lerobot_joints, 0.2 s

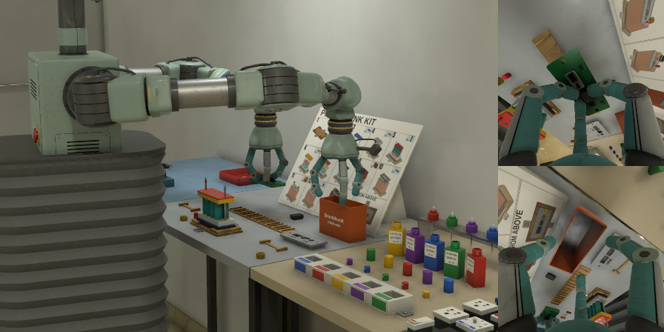R joints 95 18 -105 61 -108 96 -2, 627 -144 110, 0 0 -100, -97 -24 0, 85, tips 0 -51 147, 44 25 147, -44 25 146. L joints 88 25 -94 91 -123 102 47, 532 106 96, 0 -1 -100, 97 24 0, 13, tips 0 18 132, 9 -7 131, -12 -8 131. Torso joints 348. Base. Camera -219 -1910 577, 32 93 -20, 94 -33 -1
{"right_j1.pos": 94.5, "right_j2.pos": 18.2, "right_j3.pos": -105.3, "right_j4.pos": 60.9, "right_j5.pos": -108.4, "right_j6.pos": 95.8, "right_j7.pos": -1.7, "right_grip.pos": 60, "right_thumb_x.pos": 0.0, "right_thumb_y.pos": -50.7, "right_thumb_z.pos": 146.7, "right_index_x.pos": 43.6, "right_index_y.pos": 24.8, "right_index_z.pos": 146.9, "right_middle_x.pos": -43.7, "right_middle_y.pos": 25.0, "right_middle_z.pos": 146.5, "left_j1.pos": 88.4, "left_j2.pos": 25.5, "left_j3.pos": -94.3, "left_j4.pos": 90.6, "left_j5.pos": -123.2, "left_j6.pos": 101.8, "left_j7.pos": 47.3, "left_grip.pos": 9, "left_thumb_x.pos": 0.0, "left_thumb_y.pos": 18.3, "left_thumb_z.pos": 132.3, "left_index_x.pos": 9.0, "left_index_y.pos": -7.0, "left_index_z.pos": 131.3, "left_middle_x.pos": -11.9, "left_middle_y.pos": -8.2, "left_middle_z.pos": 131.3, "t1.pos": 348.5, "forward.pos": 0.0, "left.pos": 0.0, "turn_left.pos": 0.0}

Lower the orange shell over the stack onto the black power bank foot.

{"right_j1.pos": 94.5, "right_j2.pos": 18.1, "right_j3.pos": -105.3, "right_j4.pos": 60.7, "right_j5.pos": -108.4, "right_j6.pos": 95.8, "right_j7.pos": -1.7, "right_grip.pos": 60, "right_thumb_x.pos": 0.0, "right_thumb_y.pos": -50.5, "right_thumb_z.pos": 146.7, "right_index_x.pos": 44.0, "right_index_y.pos": 24.9, "right_index_z.pos": 146.9, "right_middle_x.pos": -43.7, "right_middle_y.pos": 24.9, "right_middle_z.pos": 146.6, "left_j1.pos": 92.8, "left_j2.pos": 25.5, "left_j3.pos": -92.1, "left_j4.pos": 103.5, "left_j5.pos": -122.4, "left_j6.pos": 107.3, "left_j7.pos": 56.3, "left_grip.pos": 0, "left_thumb_x.pos": 0.0, "left_thumb_y.pos": 15.1, "left_thumb_z.pos": 130.2, "left_index_x.pos": 7.0, "left_index_y.pos": -3.2, "left_index_z.pos": 129.1, "left_middle_x.pos": -11.1, "left_middle_y.pos": -5.5, "left_middle_z.pos": 130.5, "t1.pos": 348.5, "forward.pos": 0.0, "left.pos": 0.0, "turn_left.pos": 0.0}
